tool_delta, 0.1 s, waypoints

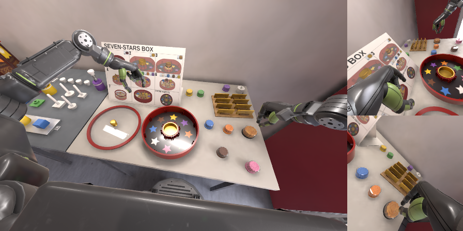R 362 404 269, 0 100 0, -7 0 100, 0, tips 15 34 124, 17 51 125, 6 44 74, -9 40 66, -21 39 59. L -170 346 421, 19 94 -29, -84 1 -54, 33, tips 15 -14 124, 15 -80 125, 6 -43 74, -10 -40 66, -22 -39 60. Base. Camera 505, 0 80 60, 100 0 0

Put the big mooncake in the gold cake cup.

R500500500500501501501t500505500i500500500m500500500r500500500l500500500 L500500500500500500501t500500500i500500500m500500499r500500499l500500500 B499500500
